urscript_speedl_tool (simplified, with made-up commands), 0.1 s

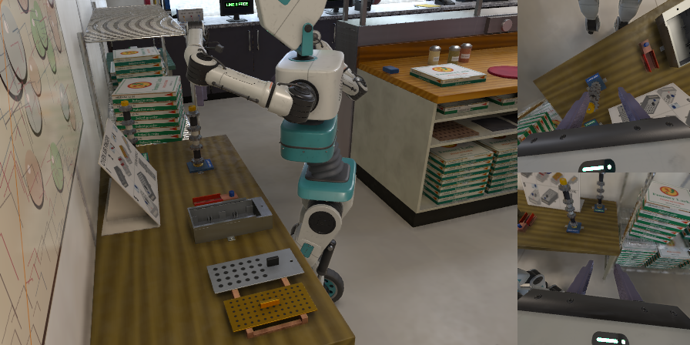R 65 533 1957, -69 71 -16, -22 0 98, 50. L -234 498 1588, 0 100 0, -5 0 -100, 70. Base. Camera 818, -1 46 89, 100 3 0

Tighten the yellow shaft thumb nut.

halt
